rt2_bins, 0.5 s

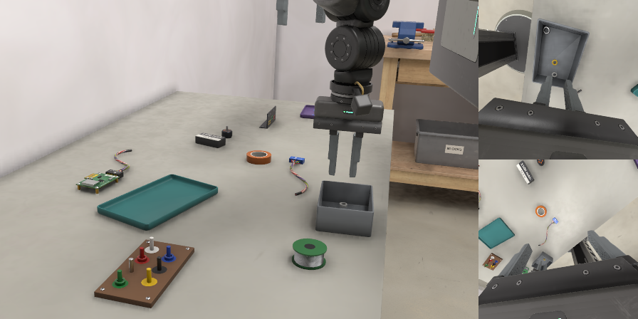R 390 -246 312, 0 0 -100, -67 -75 0, 110. L 304 35 80, 1 1 -100, 99 -11 0, 24. Camera 391 913 393, 10 -94 -33, -99 -12 2

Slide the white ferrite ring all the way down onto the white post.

0 128 128 128 128 128 128 0 123 124 117 128 128 128 199
